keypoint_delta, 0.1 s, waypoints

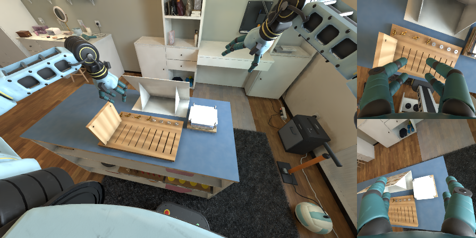R 256 215 515, -13 81 58, 87 37 -33, 112, tips 19 -66 131, 19 66 131, -19 66 131, -19 -66 131. L -281 359 437, 4 98 21, 99 -6 8, 36, tips 18 26 131, 19 -26 131, -19 -26 131, -19 26 131. Base. Head 17 50. Camera 1430, 0 76 65, 100 0 0

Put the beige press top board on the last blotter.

R500500500501500500501500500t500500500i500500500m500500500r500500500 L400468510485509446495502470t500500501i500500500m500500500 B500499499 E499500
